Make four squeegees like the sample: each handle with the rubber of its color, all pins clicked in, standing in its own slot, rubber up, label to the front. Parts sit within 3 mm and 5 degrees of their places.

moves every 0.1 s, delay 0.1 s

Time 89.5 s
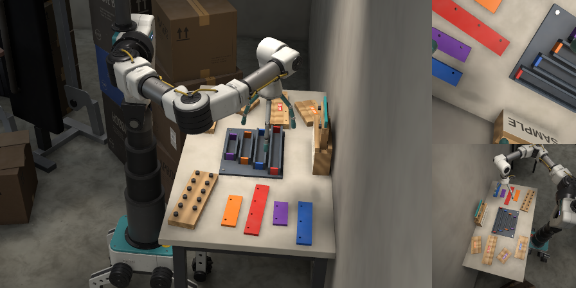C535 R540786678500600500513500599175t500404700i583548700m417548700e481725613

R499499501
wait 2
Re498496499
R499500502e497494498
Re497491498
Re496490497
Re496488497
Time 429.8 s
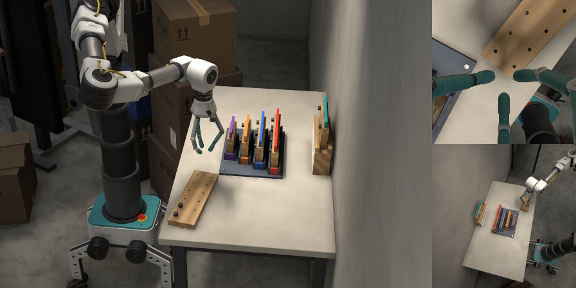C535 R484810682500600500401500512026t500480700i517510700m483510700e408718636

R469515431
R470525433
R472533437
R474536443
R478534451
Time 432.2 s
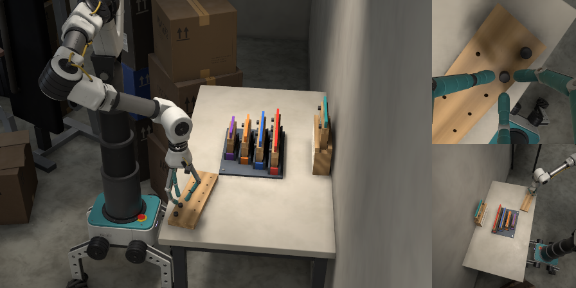C535 R468829645500600500401500512026t500480700i517510700m483510700e388710634

R498513502
R498516502
R498515501
R499511501
R499506501
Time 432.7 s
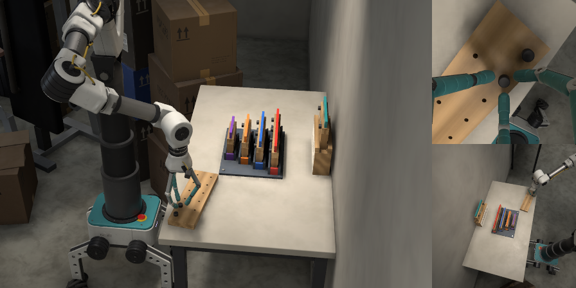C535 R468834645500600500401500511026t500480700i517510700m483510700e390712634

hold
hold
hold
Rt500503500i497498500m503498500
Rt500505500i495497500m505497500
Rt500505500i495497500
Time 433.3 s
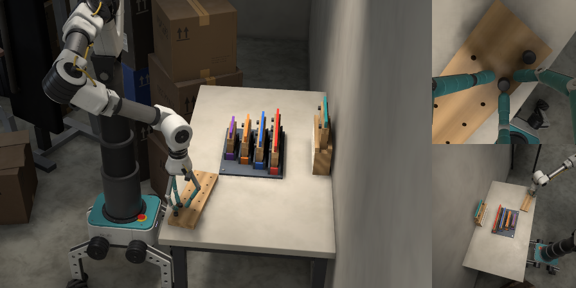C535 R468836645500600500401500511025t500481700i517510700m484509700e391712634

Rt500505500i495497500m505497500
Rt500505500i495497500m505497500
Rt500505500i495497500m505497500
Rt500504498i494496497m505497497
Rt500509496i488493494m512493494
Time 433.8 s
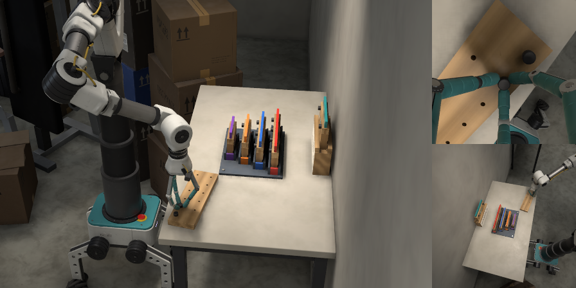C535 R468835645500600500401500511012t500487700i511507701m489506701e391712634

Rt500514494i482489491m518490491
hold
R499498502
R499496502
R499492502
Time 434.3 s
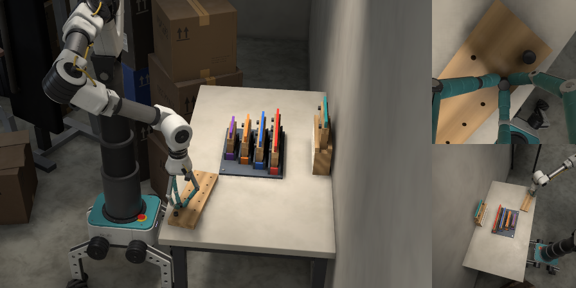C535 R467835645500600500401500511010t500488699i510506699m490506699e391712634

R499484504500500499500
R500476508500500497500
R501470520499500491500
R501469533498500485500
R501474546498500479500m515489493
